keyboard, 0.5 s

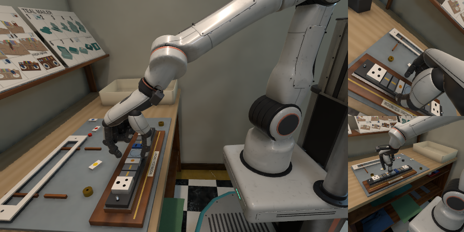R -148 330 437, 1 100 0, -100 1 9, 35, tips 21 27 177, 21 105 178, 9 62 105, -14 57 92, -30 56 82. Base. Camera 429, -3 45 89, 100 6 0

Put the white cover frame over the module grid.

> r9 z5 thumb 0 -4 1 index 1 6 2 middle -1 0 6 little 0 0 1
